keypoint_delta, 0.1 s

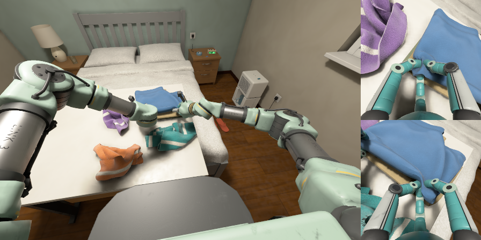R -16 521 544, -51 61 61, 85 27 44, 2, tips 0 -7 145, 11 10 145, -6 0 143. L -210 523 514, -34 65 68, 38 -57 73, 6, tips 0 13 144, 7 -1 145, -10 -8 143. Base. Head -8 48. Camera 1409, 0 75 67, 100 0 0

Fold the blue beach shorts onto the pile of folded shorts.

R500500499482495491521507510t500523484i472481476m528487477 L500500500505494509495509488t500478486i470515474m524516481 B500500500 E500500
